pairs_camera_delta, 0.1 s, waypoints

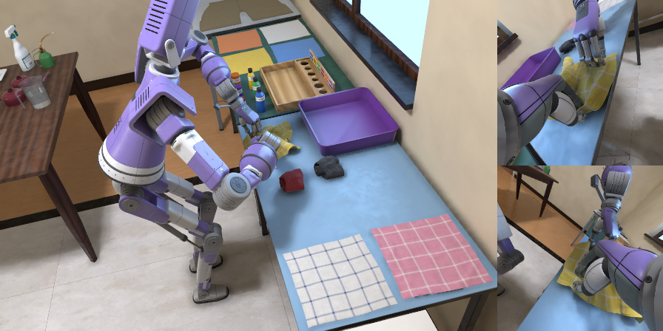R 40 -33 1697, 8 61 79, -30 -74 60, 16, tips 15 32 124, 21 63 125, 4 63 125, -12 63 122. L 10 -135 1814, 12 74 66, -83 -29 48, 0, tips 15 -42 123, 21 -57 125, 4 -56 125, -13 -51 122. Base. Camera 1876, -13 -74 -66

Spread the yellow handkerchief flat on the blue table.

R: position x=+0 y=+0 z=+1 rotation rx=-0.7 ry=+0.2 rz=-0.1 grip=+11 thumb thumb_x=+0 thumb_y=-7 thumb_z=+0 index index_x=+0 index_y=+3 index_z=+0 middle middle_x=+0 middle_y=+4 middle_z=+0 ring ring_x=+0 ring_y=+4 ring_z=+0 | L: position x=+0 y=-4 z=+7 rotation rx=+0.0 ry=-0.6 rz=-0.7 thumb thumb_x=+1 thumb_y=-8 thumb_z=-3 index index_x=+0 index_y=+7 index_z=-2 middle middle_x=+0 middle_y=+2 middle_z=-1 ring ring_x=+0 ring_y=+0 ring_z=+0 | base forward=+0 left=+0 turn_left=+0.0
